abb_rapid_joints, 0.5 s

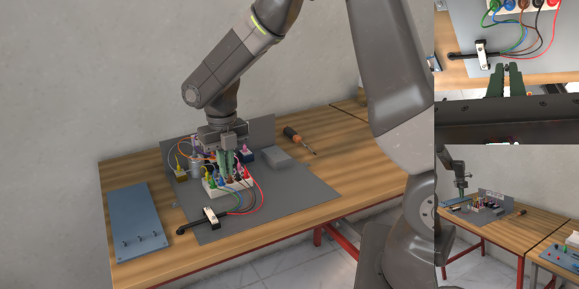R joints 6 34 97 0 49 36, 488 -111 907, 0 1 -100, -67 -74 -1, 8. Torso joints 438. Base. Camera 168 496 1333, 43 -78 -46, -89 -44 -10
MoveAbsJ [6.3,33.6,97.1,0.5,49.2,35.7], vmax, fine, tool0;
g_MoveTo 7.6;
Set_torso [437.9];
Set_base [0.0,0.0,0.0];

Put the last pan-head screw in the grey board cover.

MoveAbsJ [25.5,33.9,95.9,-0.1,50.2,16.8], vmax, fine, tool0;
g_MoveTo 0.0;
Set_base [-0.1,0.0,0.0];
